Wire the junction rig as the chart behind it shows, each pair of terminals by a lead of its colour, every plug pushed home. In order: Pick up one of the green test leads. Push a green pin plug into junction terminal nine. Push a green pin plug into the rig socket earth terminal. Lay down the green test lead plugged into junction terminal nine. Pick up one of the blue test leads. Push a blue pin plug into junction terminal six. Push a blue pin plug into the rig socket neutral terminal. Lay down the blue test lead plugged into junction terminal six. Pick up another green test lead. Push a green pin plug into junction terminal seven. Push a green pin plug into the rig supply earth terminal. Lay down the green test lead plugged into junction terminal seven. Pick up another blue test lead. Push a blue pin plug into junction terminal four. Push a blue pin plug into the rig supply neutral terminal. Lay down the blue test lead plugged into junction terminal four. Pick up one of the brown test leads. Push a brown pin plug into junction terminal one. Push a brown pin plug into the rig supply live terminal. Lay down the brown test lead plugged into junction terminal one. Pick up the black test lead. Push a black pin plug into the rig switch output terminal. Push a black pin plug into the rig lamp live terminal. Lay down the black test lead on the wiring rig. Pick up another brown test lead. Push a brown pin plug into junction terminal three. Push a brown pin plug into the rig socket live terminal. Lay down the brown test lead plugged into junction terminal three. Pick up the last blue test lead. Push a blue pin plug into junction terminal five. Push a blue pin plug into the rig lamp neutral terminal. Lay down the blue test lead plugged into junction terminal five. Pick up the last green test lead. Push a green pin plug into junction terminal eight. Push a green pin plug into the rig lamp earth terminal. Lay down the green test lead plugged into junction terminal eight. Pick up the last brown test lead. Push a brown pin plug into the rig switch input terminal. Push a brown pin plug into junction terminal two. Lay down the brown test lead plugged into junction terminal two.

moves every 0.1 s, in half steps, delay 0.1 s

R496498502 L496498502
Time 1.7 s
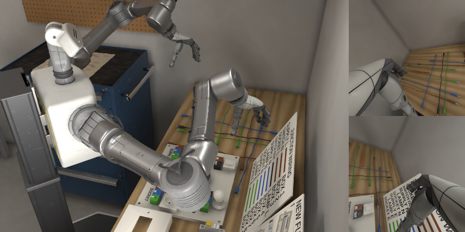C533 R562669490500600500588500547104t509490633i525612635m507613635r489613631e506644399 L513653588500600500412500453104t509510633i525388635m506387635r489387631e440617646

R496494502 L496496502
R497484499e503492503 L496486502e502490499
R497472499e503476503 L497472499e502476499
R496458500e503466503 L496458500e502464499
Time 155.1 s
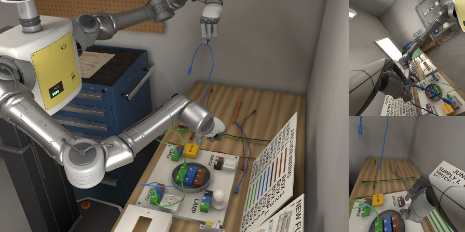C533 R528685492478593530581501558013t515529634i516572635m507547580r489543571e442642419 L530619549495597476520525595000t519454623i519442624m507451568r489453560e489614644

R509498492 L459494394492496501500t502484492
R500498496 L457494394492496501500t502484492
R497498499 L459494394492496501500t502484492
L461494393494496501500t502484492
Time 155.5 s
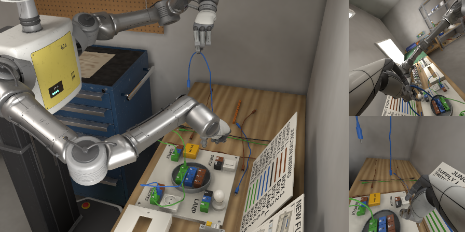C533 R530685491479593529580500560013t515529634i516572635m507547580r489543571e442641420 L522618527495596472517529594000t519454623i519442624m507451568r489453560e495615634

L463494398494496501500t502484492
L465494408493496499500t502484492
L471496426493496499500t502484492e521500452
L475496441t502484492e517502462
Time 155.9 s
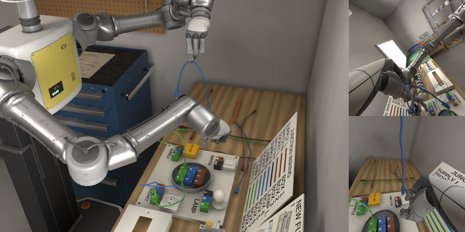C533 R530685490479593529580500560013t515529634i516572635m507547580r489543571e443641420 L515617508495595468515532594000t519454623i519442624m507451568r489453560e501615623

L483498460t502484492e513504469
L489498474t502484492
Lt502484492
L495500498498500501500t502484492
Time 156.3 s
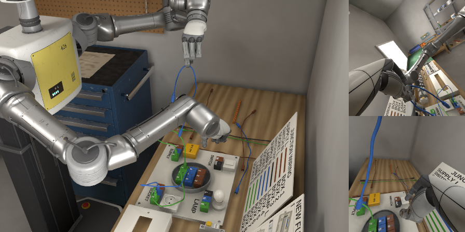C533 R530685490479593529580500560013t515529634i516572635m507547580r489543571e442642420 L513617502496594468514533593000t519454623i519442624m507451568r489453560e502615618

Lt502484492
Lt502484492
Lt502484492
Lt502484492
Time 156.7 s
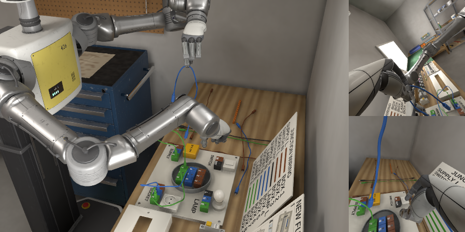C533 R530685491479593529580500560013t515529634i516572635m507547580r489543571e442642420 L513617502495594467514534593000t519454623i519442624m507451568r489453560e502615619

Lt502484492
L497498499t502484492
Lt502484492
Lt502484492
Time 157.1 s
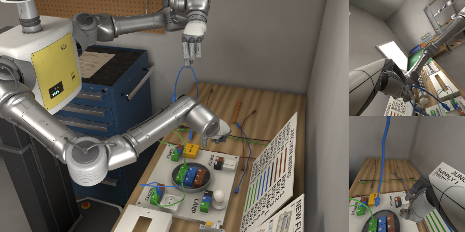C533 R530685490479593529580500560013t515529634i516572635m507547580r489543571e442642420 L513617502495594467514534593000t519454623i519442624m507451568r489453560e502615619

Lt502484492
Lt502484492
Lt502484492
Lt502484492
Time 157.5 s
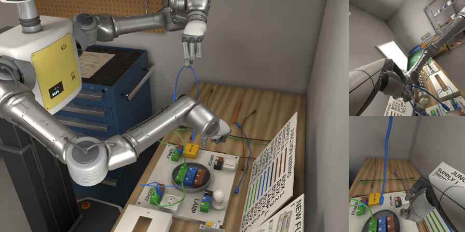C533 R530685490479593529580500560013t515529634i516572635m507547580r489543571e442642420 L513617502495594467514534593000t519454623i519442624m507451568r489453560e502615618

Lt502484492
Lt502484492
Lt502484492
Lt502484492
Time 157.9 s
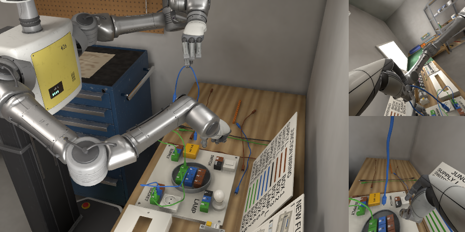C533 R530685490479593529580500560013t515529634i516572635m507547580r489543571e442642420 L513617502495594467514534593000t519454623i519442624m507451568r489453560e502615618

Lt502484492
Lt502484492
Lt502484492
Lt502484492
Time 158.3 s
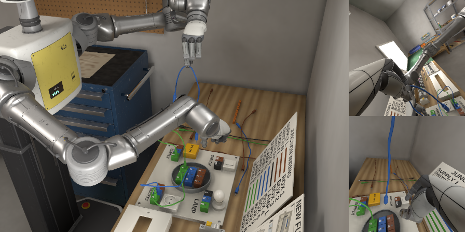C533 R530685490479593529580500560013t515529634i516572635m507547580r489543571e442642420 L513617502495594467514534593000t519454623i519442624m507451568r489453560e502615618

Lt502484492
Lt502484492
Lt502484492
Lt502484492
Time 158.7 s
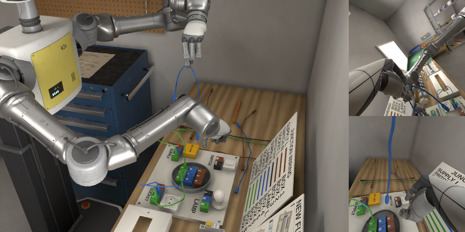C533 R530685490479593529580500560013t515529634i516572635m507547580r489543571e442642420 L513617502495594467514534593000t519454623i519442624m507451568r489453560e502615619

Lt502484492
Lt502484492
Lt502484492
Lt502484492
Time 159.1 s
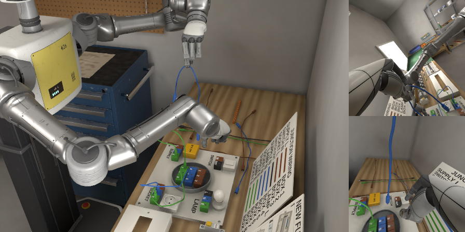C533 R530685490479593529580500560013t515529634i516572635m507547580r489543571e442642420 L513617502495594467514534593000t519454623i519442624m507451568r489453560e502615619

Lt502484492
R494498502t500497500i500502500 Lt502484492
R484496513497500503500t499495500i500505500 Lt502484492
R472496527495500504500 Lt502484492
R464494539495500504500 Lt502484492
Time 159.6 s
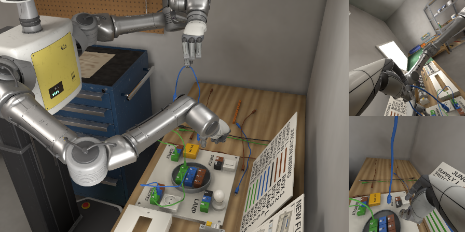C533 R529684492478593528580501560019t514526634i517575635m507547580r489543571e443641420 L513617502495594467514534593000t519454623i519442624m507451568r489453560e502615619

R462496542495500504500 Lt502484492
R469496535 Lt502484492
R480498524 Lt502484492
R489498511 Lt502484492
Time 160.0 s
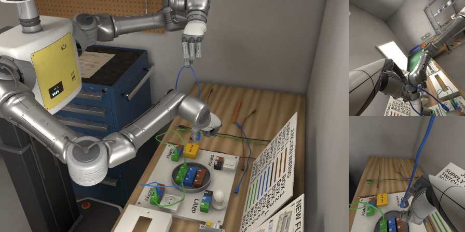C533 R522684500476594525580505559021t514525634i517577635m507547580r489543571e443642420 L513617502495594467514534593000t519454623i519442624m507451568r489453560e502615618

R494498502 Lt502484492
Lt502484492
Lt502484492
R497498499t501504500i500499500 Lt502484492
R501498497504500498500t501507500i500496500 Lt502484492
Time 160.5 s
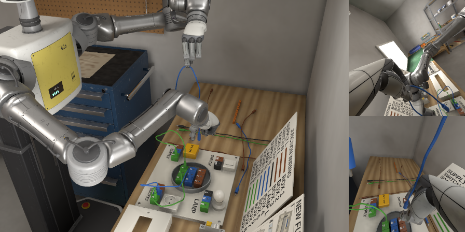C533 R522684501475594526580505560021t514525634i517577635m507547580r489543571e443642420 L513617502495594467514534593000t519454623i519442624m507451568r489453560e502615618

R504498494506500498500 Lt502484492
R502500495506500498500t501505500i500496500 Lt502484492
Rt501504500i500496500 Lt502484492
R497498499t501504500 Lt502484492
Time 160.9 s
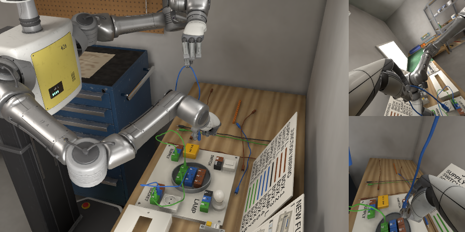C533 R523684500477593528580502560011t515532634i517573635m507547580r489543571e442643420 L513617502495594467514534593000t519454623i519442624m507451568r489453560e502615618

Rt501504500i500496500 Lt502484492
Rt501504500i500496500 Lt502484492
Rt501504500i500496500 Lt502484492
Rt501504500i500496500 Lt502484492
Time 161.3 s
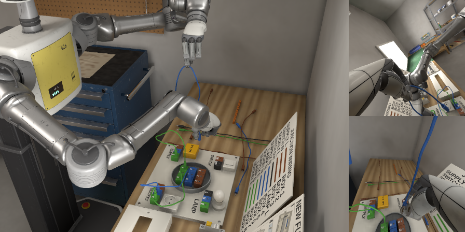C533 R523684500477593529580502560004t516537634i517568635m507547580r489543571e442643420 L513617502495594467514534593000t519454623i519442624m507451568r489453560e502615618

Rt501504500i500496500 Lt502484492
Rt500504500i500496500 Lt502484492
Rt500507498i501492498 Lt502484492
Rt502522491i504479491m500500497r500500497 Lt502484492
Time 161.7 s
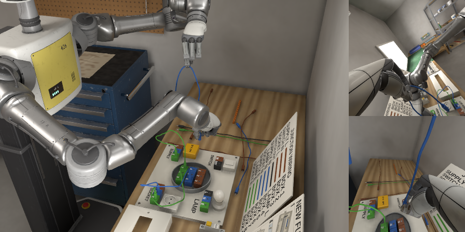C533 R523684500477593529580502560000t517540635i517565636m507547580r489543571e442643420 L513617502495594467514534593000t519454623i519442624m507451568r489453560e502615618

Rt504534483i507467483 Lt502484492
Rt504536481i507465481m500500496r500500497 Lt502484492
Rt504536481i507465481m500500497r500500497 Lt502484492
R494498501t504536481m500500497r500500497e503494501 L498500501t502484492
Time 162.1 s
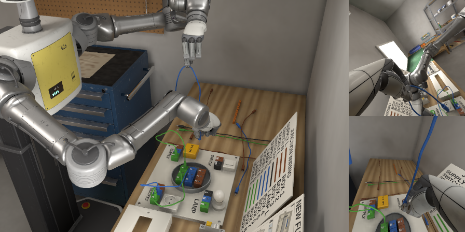C533 R523684500477593529580502560000t517542634i517563635m507547576r489543568e442643420 L513617502495594467514534593000t519454623i519442624m507451568r489453560e502615618

R486502502500504500500t504535481m500500497r500500497 L499510507t502484492
R477508503501508497500t504535481m500500497r500501497 L504526514t502484492
R474526505501512497500t504535481m500500497r500501497 L513552521t502484492
R474540505501514497500t504535481m500500497r500501497 L526574526t502484492
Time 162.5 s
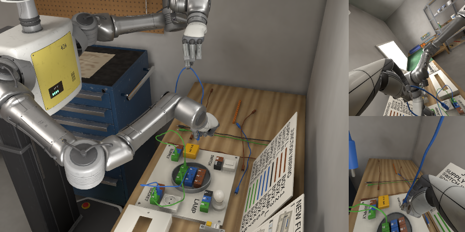C533 R520686501479593530582501557000t517543634i517563635m507547572r489544564e439645418 L514621504495594467514534593000t519454623i519442624m507451568r489453560e501619621

R482550503501512497500t504535481i507464480m500500497 L541588526t502484492
R492554501501508497500t504535481m500501497r500501498 L551592524t502484492
R496556500501506497500t504535481 L554594520t502484492
R496556500502506499500t504535481r500502499 L552592521t502484492
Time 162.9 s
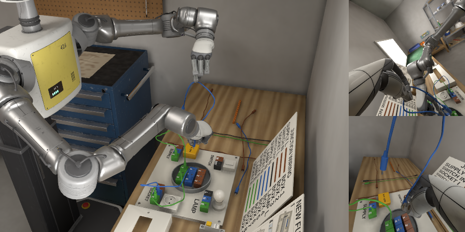C533 R518696501482593532586499550000t517543634i518563635m507548569r489545561e434653418 L523639509495594466514534593000t519454623i519442624m507451568r489453560e498629625

R496556500502508499500t505536481 L546588517t502484492e491542499
R496552500501508497500t505536481 L537580515t502484492e492538497
R495548498501506497500t505536481 L521562508t502484492e494530496
R497540499501504497500t505536481 L505546502t502484492
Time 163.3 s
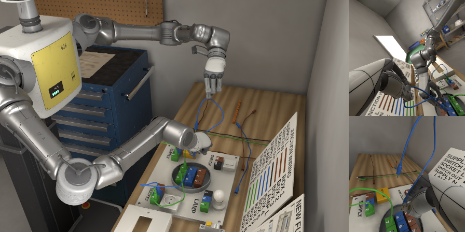C533 R517708501485593533589498546000t517543634i518563635m507548568r489547560e431661420 L533657513495594466514534593000t519454623i519442624m507451568r489453560e496637625

R497528499t505536481 L497528499t502484492
R497516499499502498500t505536481 L495516498t502484492
R497506499t505536481 Lt502484492
Rt505536481 Lt502484492
